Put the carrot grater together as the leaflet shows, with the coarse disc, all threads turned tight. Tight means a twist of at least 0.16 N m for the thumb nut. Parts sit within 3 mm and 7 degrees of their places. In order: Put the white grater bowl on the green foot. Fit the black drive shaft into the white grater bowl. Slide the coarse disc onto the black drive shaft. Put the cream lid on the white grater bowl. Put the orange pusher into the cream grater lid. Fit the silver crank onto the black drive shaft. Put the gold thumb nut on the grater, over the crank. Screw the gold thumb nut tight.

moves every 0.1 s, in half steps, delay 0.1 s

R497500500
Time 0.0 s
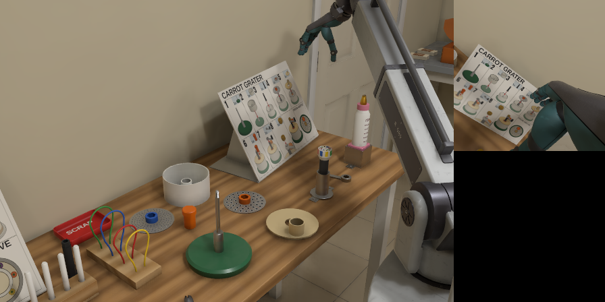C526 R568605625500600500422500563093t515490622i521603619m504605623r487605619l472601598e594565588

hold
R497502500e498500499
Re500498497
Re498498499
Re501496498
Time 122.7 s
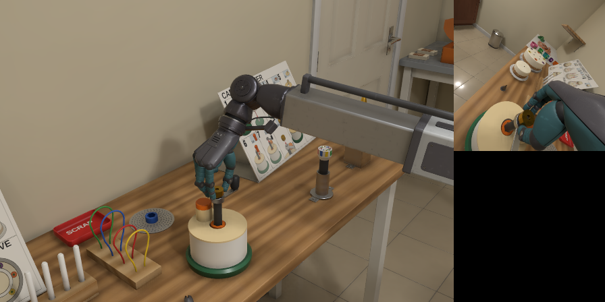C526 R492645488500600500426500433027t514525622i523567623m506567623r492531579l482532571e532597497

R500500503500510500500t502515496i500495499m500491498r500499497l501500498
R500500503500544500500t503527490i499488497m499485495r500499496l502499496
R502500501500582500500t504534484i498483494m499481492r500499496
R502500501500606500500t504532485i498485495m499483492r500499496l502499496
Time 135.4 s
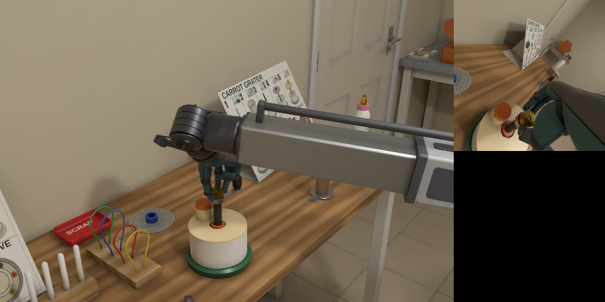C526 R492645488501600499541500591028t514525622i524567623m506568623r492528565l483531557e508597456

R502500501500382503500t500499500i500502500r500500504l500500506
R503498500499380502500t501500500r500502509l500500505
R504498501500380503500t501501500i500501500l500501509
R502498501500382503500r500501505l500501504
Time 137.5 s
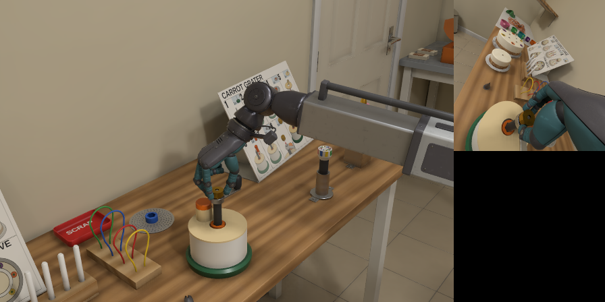C526 R492645488500600500405500469024t515528622i524566623m506567623r492531578l482532570e540598488

R500498503500540500500t503523491r500499496l502499496
R499500502500576500500t503524491i498489497m499487495r500499496l501499496
R500500500500600500500r500499496l501499496
R499500502500612500500t503526489i498488497m499486495r500499496l501499496
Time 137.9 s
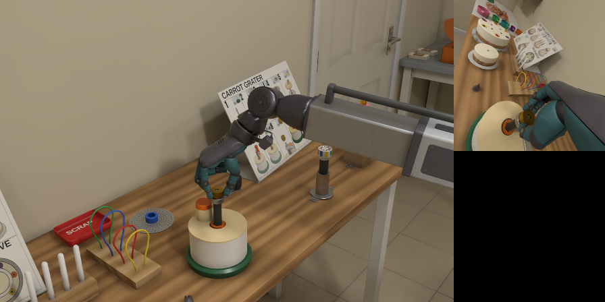C526 R492645488500600500400500498021t515529622i524565622m506566622r492530574l484531564e542598481

R499500502500616500500t504528488i498487497m500484494r500499496l501500497
R499500504500618500500t506530486i498486496m500483493r500499496l500500497
R501500506501620498500t509528488i498488497r500499496
R502500507503612500500t512525490i498490497m498484494r500499496l500501498
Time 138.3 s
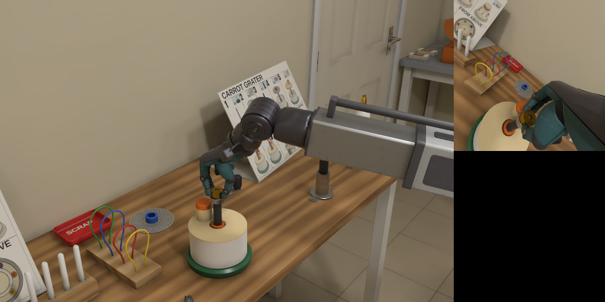C526 R492645488500600499442501581020t507530621i525564622m508568623r492529569l484530559e533597459

R502500504503572500500t514523492i498492498m498485495r500500496
R499498502501528498500t515520493i498493498m499489496l500501499
Rt515517494i497495498m499490496
Rt515515495i497496499m499491496r500501497
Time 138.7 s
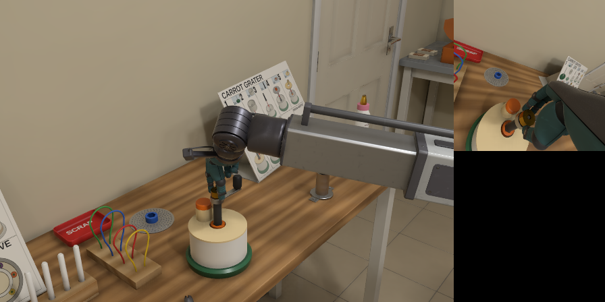C526 R492645488500600500481500598020t508530621i525564622m507566623r492528565l483531557e525598455

R500500503500506500500t513514496m499492497
R498500503499536502500t512519493i499491498m500492497
R495500504499564502500t511523491i499488497m500492497
R493500502500550500500
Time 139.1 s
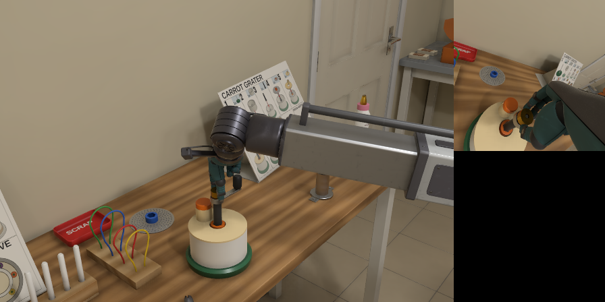C526 R493645488500600500493500600021t513529622i524567623m506563622r492529564l483531556e523598455

Rt513523491
Rt516523491i497489497m499491496
hold
Rt512517494i498492498m499493497
R496498505t505506499i500497500m500498500r500500499
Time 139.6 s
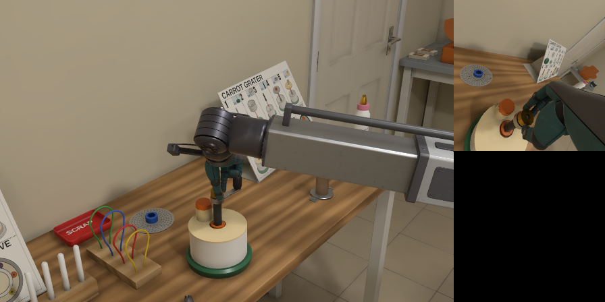C526 R493645488500600501514499599020t509530621i524566622m505563622r492529564l483531556e517598454

Rt500499500i501500500m501501500r500500501l500500501
R495496504m501501500r499500500l500500499
R496494502t501500500i500501500m501501500r500500499l500500499
R499480502t502500500i500502500m500501500r500500499l501500500
R503464502498498499500t502498500i500504500m500503500l500500501
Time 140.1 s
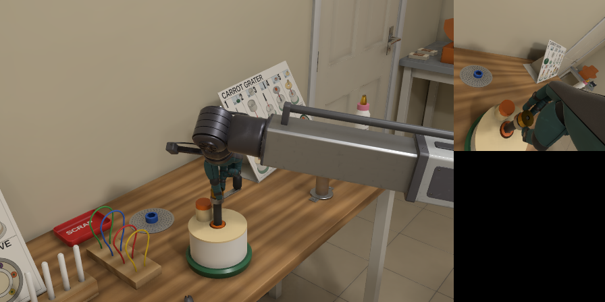C526 R492645488500600501514499599024t507527621i525566623m506566623r492529564l483531556e516597454

R512454497498490499500t503493500i500507500m500507500r500500503l500499504
R523450493500478500500t504490500i499511500m500510500r500499506l500500504
R535444487500466500500t504489500i499513500m500511500r499501509l500500506
R545442484500460500500t503490500i499513500m500511500l500501510
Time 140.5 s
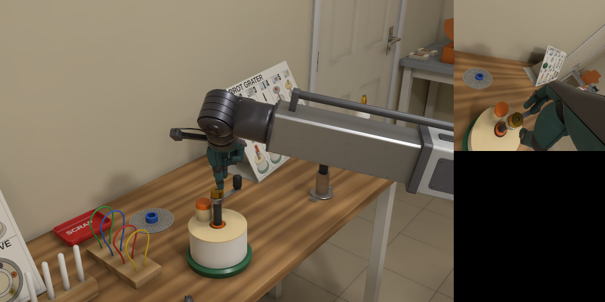C526 R495635487500600500506500600038t511521622i525574623m506573623r492529567l482531559e521589454

R538452486499466502500t502489500i500511500m500511500r499503507l500501509
R525468491499476502500t501489500i500511499m500511500r500501503l500501503
R510484497500488500500t501491500m500509500r500501503l500501502
Rl500501502
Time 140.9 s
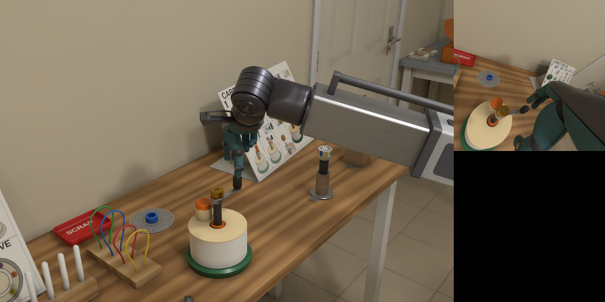C526 R502625484500600500481500598066t514508622i524590623m506587623r491531576l482531568e535581452

Ri499500500l500501503
Ri500499500
hold
Rl500500501
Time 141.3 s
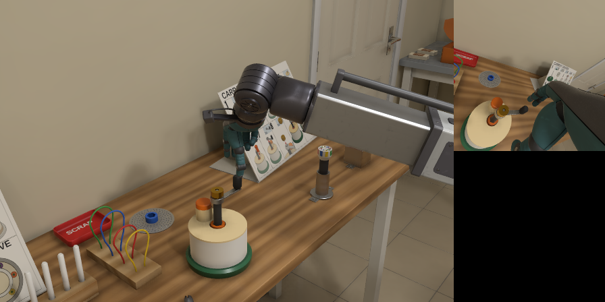C526 R503624484500600500480500598075t515503622i523593622m506592623r492531578l482532570e536580452

hold
hold
hold
hold
